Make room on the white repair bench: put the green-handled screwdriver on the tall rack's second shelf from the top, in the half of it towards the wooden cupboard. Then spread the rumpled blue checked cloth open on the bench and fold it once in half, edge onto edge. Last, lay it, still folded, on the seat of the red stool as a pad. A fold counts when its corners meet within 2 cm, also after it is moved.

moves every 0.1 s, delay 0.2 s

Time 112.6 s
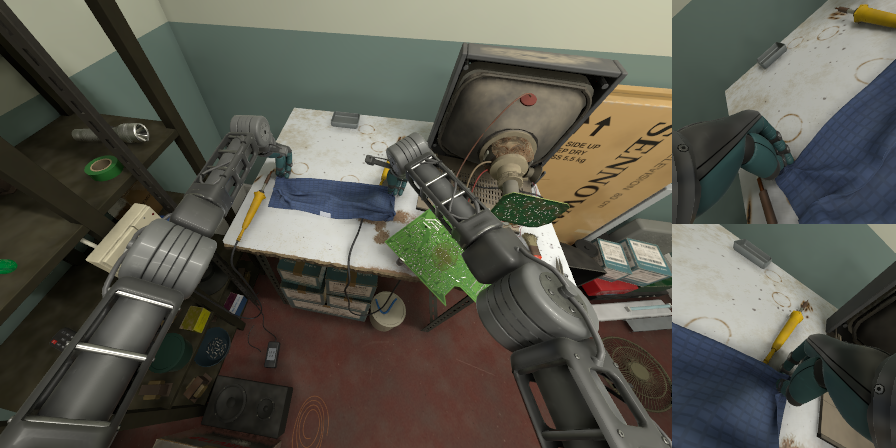C555 R544637378496599489535512593000t518549620i522562626m504549621r488553622e565584273 L458640396495599486469485406000t514447619i522451623m504447623r487449621e437582293 E508555

Lt507474482
R500503499 Lm501510495
Rr500499500
Rt503530481
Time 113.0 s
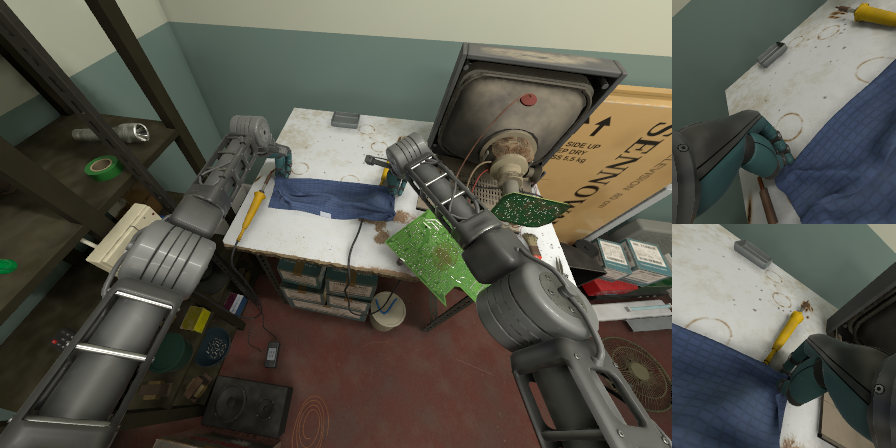C555 R543637378496599489535512593000t518549620i521562626m504549622r487552622e565584273 L458640396495599486469485406000t514446619i522451623m504447624r487450621e436583293 E508555

hold
R500500500m500495498 L500497500
R500495501i498468485 L500490501
R500492501t502525484i498471487m501497498r500502500 L500486501t506478486i497516492m500507496r500498501
R500492501t499506496i499486494m501507501r499510501 L500488500t503498498i498502498m500497500r500490501
R501496501t497481503i499503498m500519503r500515500 L499494498t501523505i500485502m500489501r500485501
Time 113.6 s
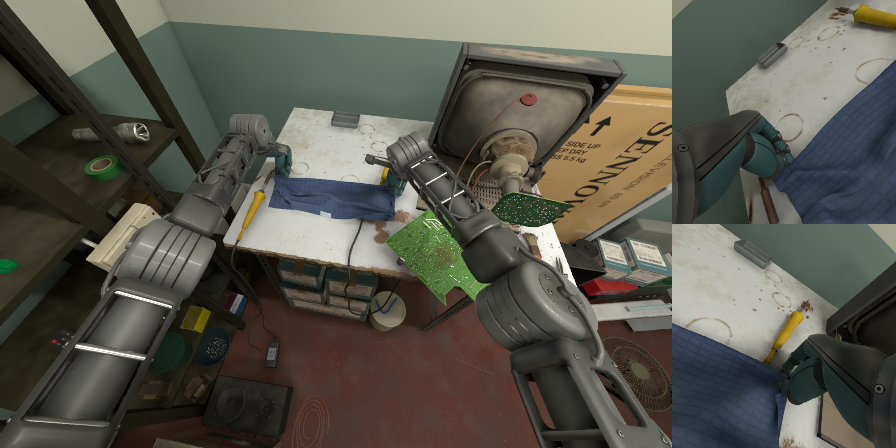C555 R543636378496599488535512593000t518550620i521563627m504549622r488551622e565583274 L458637397495599486469485406000t514446619i522451623m504447624r487450621e437581293 E508555

Rt496472504i499510499r500518500 Lt501532506i501481502m500483502r500483500
Rt496468505i499512500m499520503 Li501481502r500489499
Rt498483502i500509501m500510501r500508500 Li499489501m500490501r500491499
R501497499501498500500t500495500i500502500m500504500 L500498501501500499500
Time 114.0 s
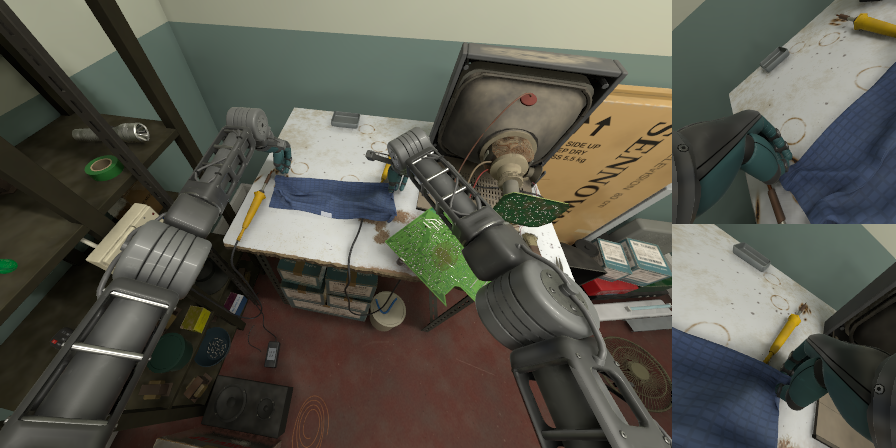C555 R544635378496599488535512593021t516531623i521568625m504566625r487568622e564582274 L458635396495599486469485406018t515468624i522436625m504434625r487434622e435583293 E508555

R502492497503496499500 L499494498504500498500
R503489495505494499500 L498491494506501498500
R503488494506493499500t500501500 L498490492507501498500e468526492
R503488495506492499500 L498489493507501497500
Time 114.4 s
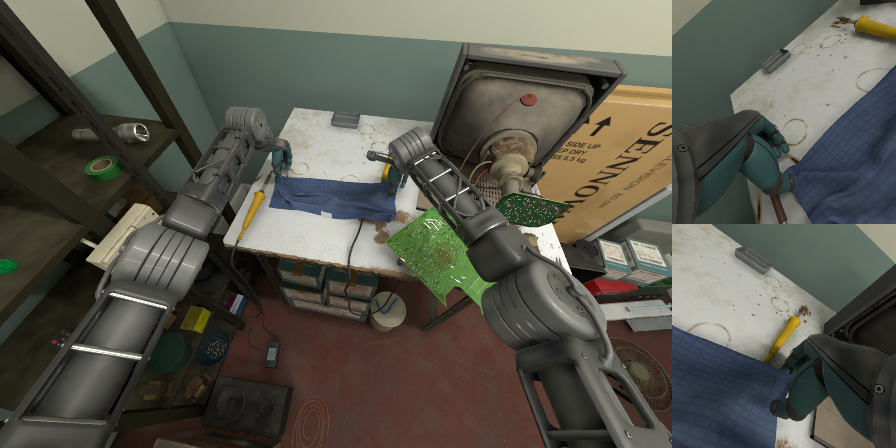C555 R544632378498600491531509595037t515520624i521573625m504573625r487573622e571584272 L457633396496599489468489406035t515478625i521428626m504428625r487427621e428590291 E508555

R503487496505492498500 L498489494507501497500
R502490497504494499500 L499492495505501498500
hold
L500499500
